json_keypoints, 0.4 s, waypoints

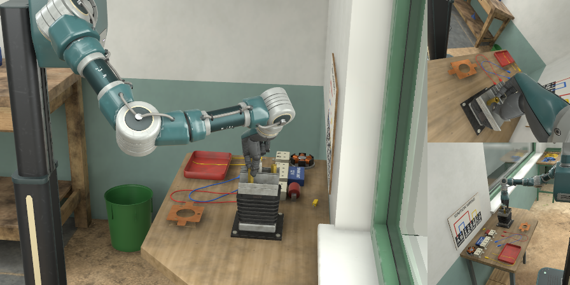R 517 -168 181, 1 0 -100, -36 93 0, 5, tips 18 33 124, 16 61 125, 6 45 63, -10 43 56, -22 42 51. Base. Camera 474 -1678 829, -3 93 -36, 100 4 0
{"arm": {"points": [516.0, -168.6, 300.5, 521.5, -179.6, 180.5, 512.7, -156.5, 180.5], "thumb": [17.7, 33.3, 124.1], "index": [15.7, 60.6, 125.0], "middle": [6.3, 45.5, 62.8], "ring": [-10.0, 43.2, 55.6], "little": [-21.9, 41.6, 50.7]}, "base": [0.0, 0.0, 0.000]}

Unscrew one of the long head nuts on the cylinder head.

{"arm": {"points": [515.6, -168.0, 300.9, 509.1, -179.5, 180.9, 523.8, -158.2, 180.9], "thumb": [17.4, 33.7, 123.8], "index": [15.7, 60.7, 124.8], "middle": [6.2, 44.2, 63.6], "ring": [-10.3, 42.6, 55.7], "little": [-21.0, 40.2, 52.1]}, "base": [-0.7, -0.2, 0.000]}
